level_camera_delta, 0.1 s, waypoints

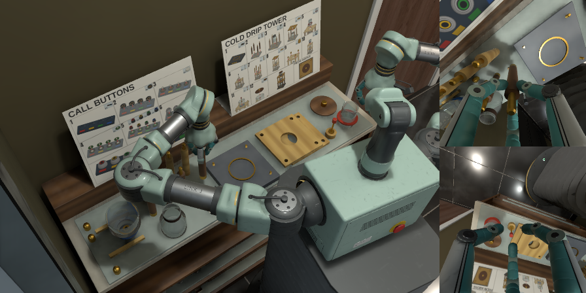R 488 1099 1023, 0 100 0, -91 0 -41, 36, tips 0 -26 146, 22 13 146, -22 13 146. L -58 1162 873, 0 100 1, 87 0 49, 18, tips 0 16 145, 15 -9 146, -16 -9 146. Base. Camera 1345, 0 79 61, 100 0 0

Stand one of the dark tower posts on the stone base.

R500500500500500500501t500500500i500500500m500500500 L632486624499500500501t500474483i467519473m533519473 B501500499
